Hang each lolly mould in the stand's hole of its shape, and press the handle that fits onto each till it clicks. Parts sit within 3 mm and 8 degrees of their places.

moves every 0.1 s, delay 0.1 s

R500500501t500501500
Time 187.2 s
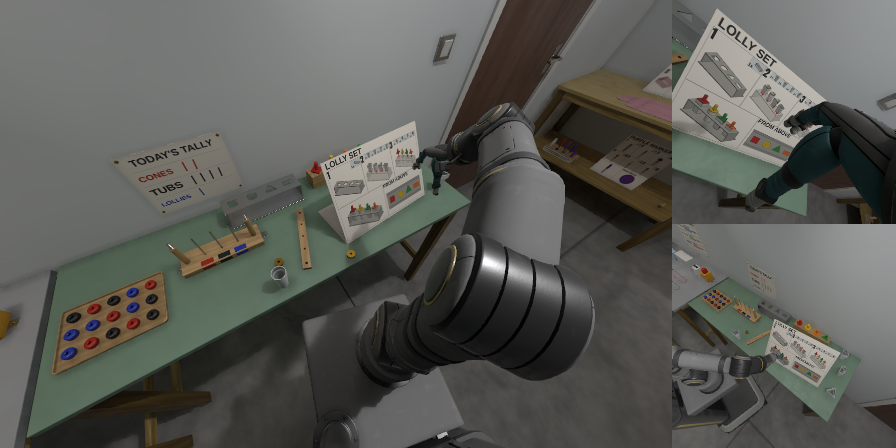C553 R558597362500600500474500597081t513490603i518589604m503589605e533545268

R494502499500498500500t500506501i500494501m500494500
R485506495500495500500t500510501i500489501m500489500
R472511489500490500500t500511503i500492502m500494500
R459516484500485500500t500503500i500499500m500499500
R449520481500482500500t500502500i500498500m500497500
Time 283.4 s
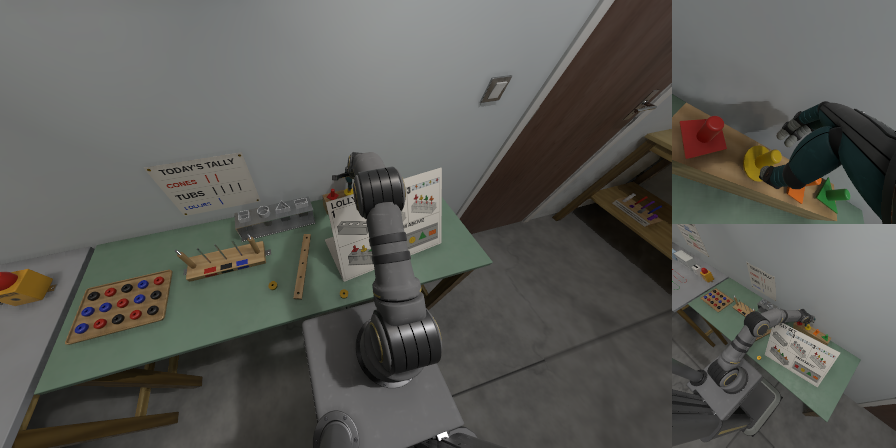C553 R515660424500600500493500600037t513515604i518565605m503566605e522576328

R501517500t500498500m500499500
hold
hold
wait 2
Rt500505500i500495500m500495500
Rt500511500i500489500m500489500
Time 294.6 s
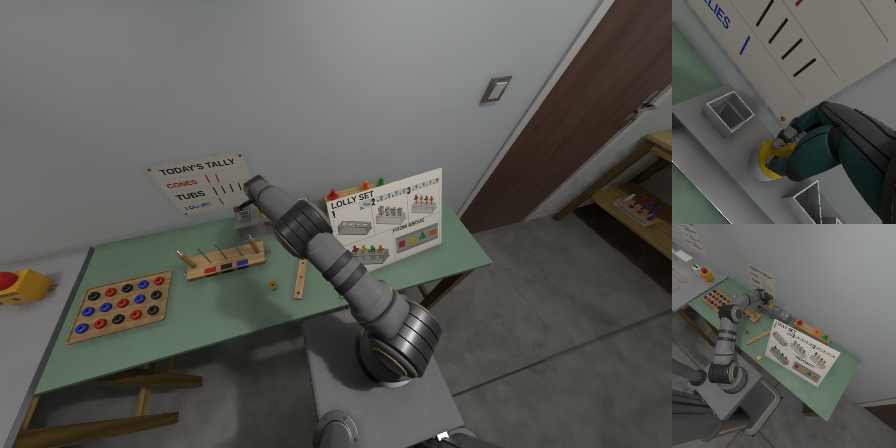C553 R430662393499600499457501590011t513527604i517550605m503553605e487584312

Rt500492500i500510500m500509500
Rt500489500i500512500m501514499
Ri500510500m501513499
Rm501507500
Rm500499500
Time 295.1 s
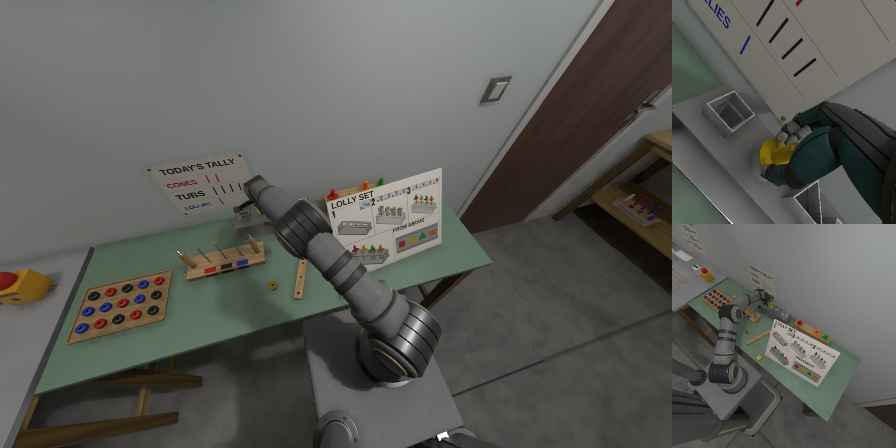C553 R430662393499600499457501590035t513517604i518562605m504567604e487584312

Ri500501500m500496501
hold
R501499500
R501492500
R501479500
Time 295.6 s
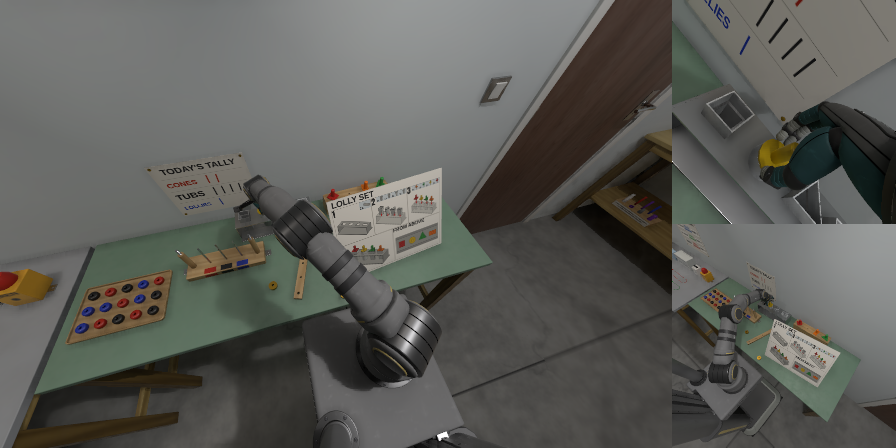C553 R430661393499600499457501590036t513515604i518563605m504564605e487584312

R506468502500502500500
R516462506500504500500
R531469511500507500500
R545480516500510500500
R555492519500512499500
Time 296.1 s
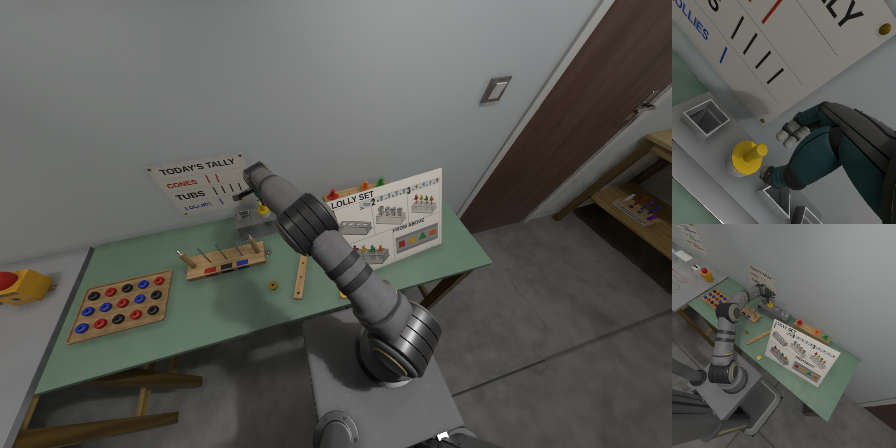C553 R436650395499600499461501592036t513515604i518563605m504564605e490578311

R559498521500513499500
R560500522500513499500
R561501522500513500500
R561501522500513500500
R561501522500513500500
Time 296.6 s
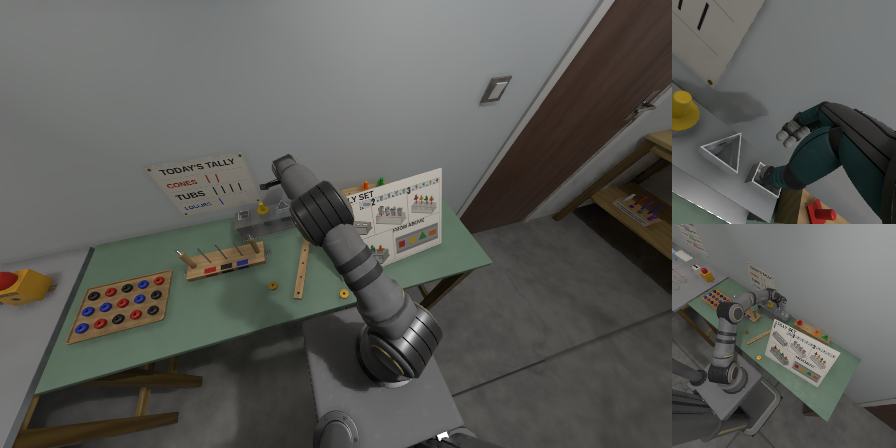C553 R460649403499600499479501598036t513515604i518563605m504564605e496572312

R560501522500513499500
R561501522500514499500
R560500522501514499500
R559501521501513500500
R551501518500511500500
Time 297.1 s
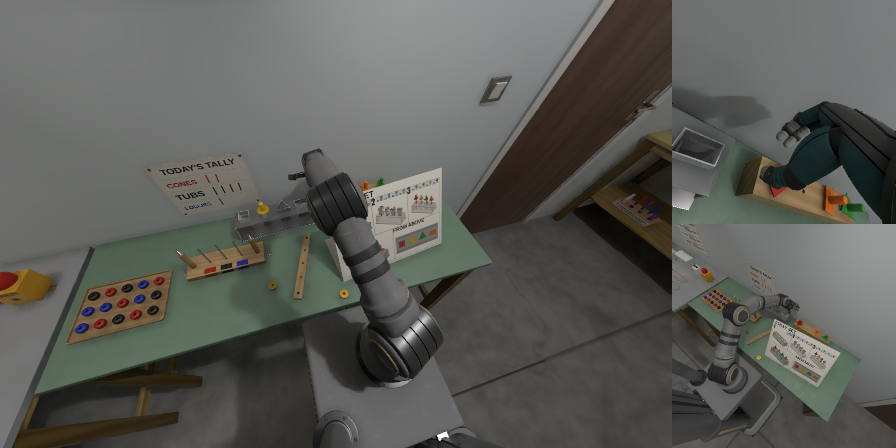C553 R484649412500600500498500600036t513515604i518563605m504564605e502571316

R540501514500508500500
R525500509500506500500
R513500505
hold
hold
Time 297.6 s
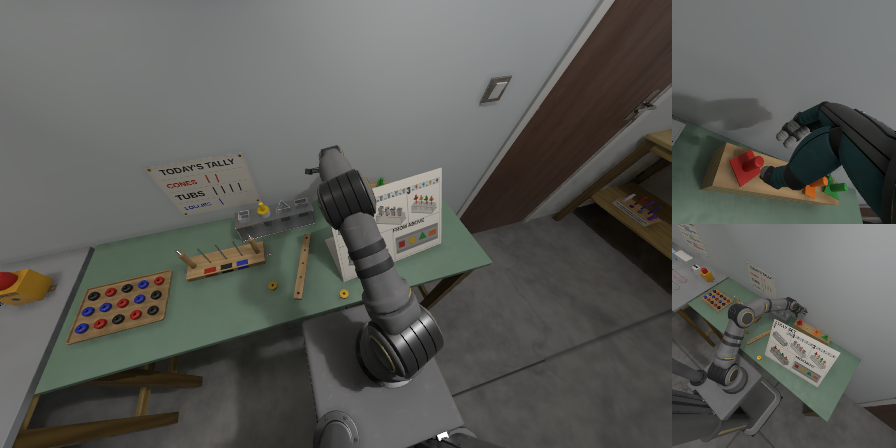C553 R497650417500600500508500600036t513515604i518563605m504564605e506572319

R501499500
hold
R500501500
R500513500
R500526501500500499500
R501537501
R501540501
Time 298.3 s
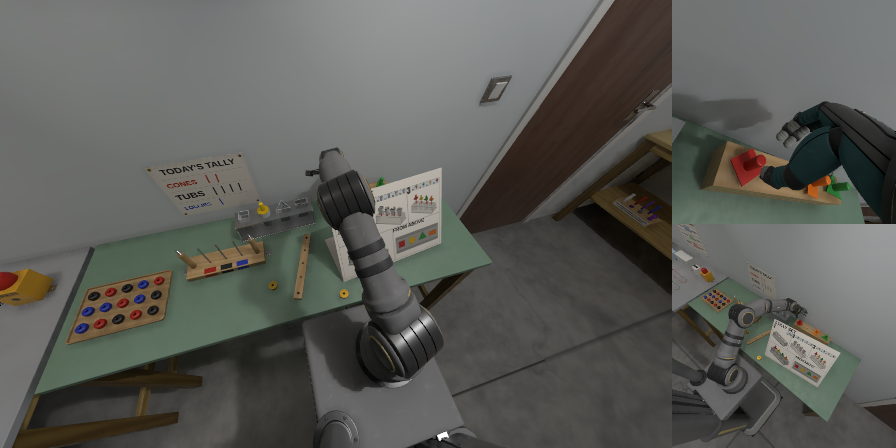C553 R497653417500600500508500600036t513515604i518563605m504564605e506573321

R501535500
R501528500
R501517500
hold
R500502500
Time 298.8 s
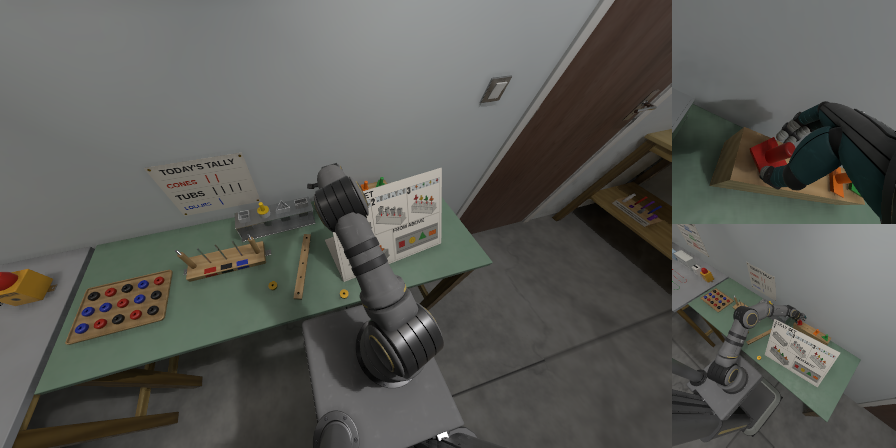C553 R498667418501600500508500600036t513515604i518563605m504564605e504580324

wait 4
R500499500
hold
hold
Rt500505501i500495500m500494500
Rt500510501i500489500m500488500
Rt500511500i500488500m500487500
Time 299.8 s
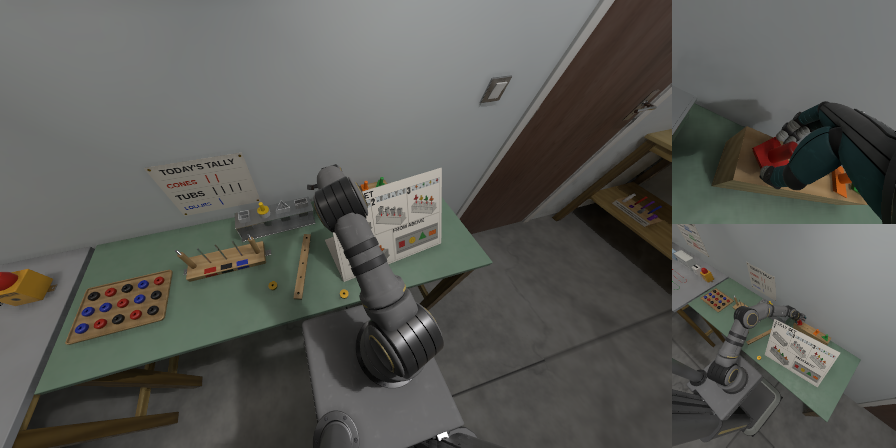C553 R497667418501600500508500600034t513516604i518562605m504563606e504580324

Rt500503499i500498499m500498499
Rt501512497i500493498m500496498
Rt500503500i500497500m500498500
Ri500498501
Rt500501500i500501500m500499500
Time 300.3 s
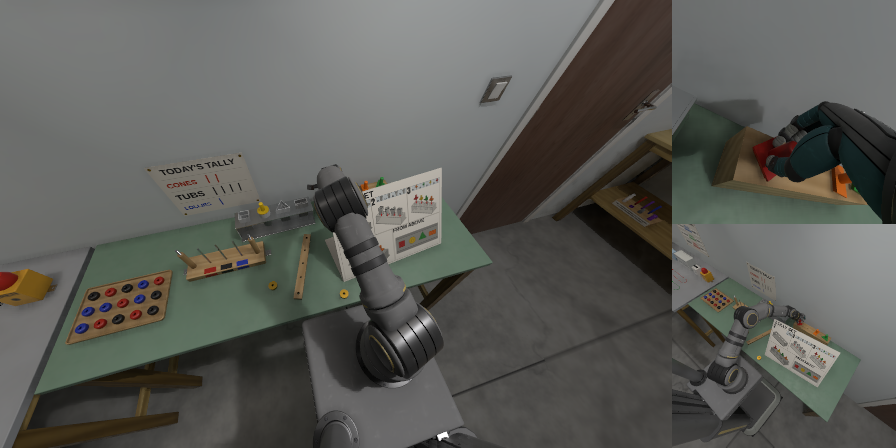C553 R497667418501600500508500600011t513528604i518551605m504552605e504580324

Rt501512495i500494497m500497498
Rt502515494i500492496m500496497
R501494500t501511496i500494498
R501483500t501512496i499493498m500495498
R501471500
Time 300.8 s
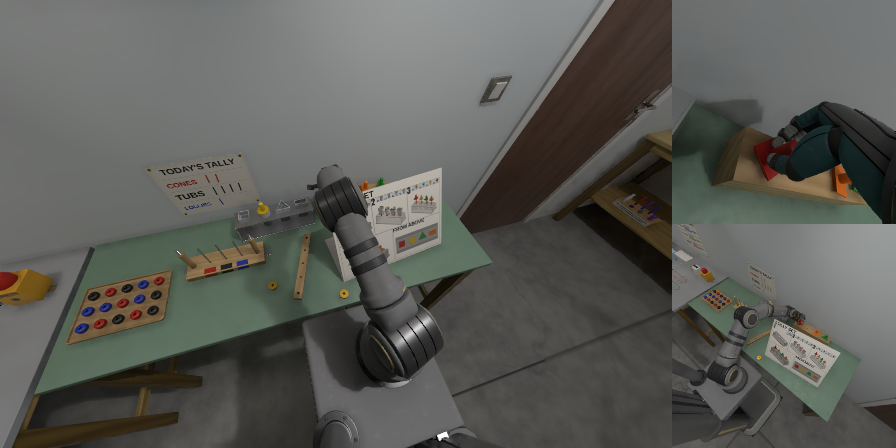C553 R497667418501600500508500600008t514531603i518550604m503552605e504580324

R501462500t501514495i499491497m501493498
R501460500i499490497
R501463500
R501473500t501515494m500492497
Rt501514495i500492497m500493497
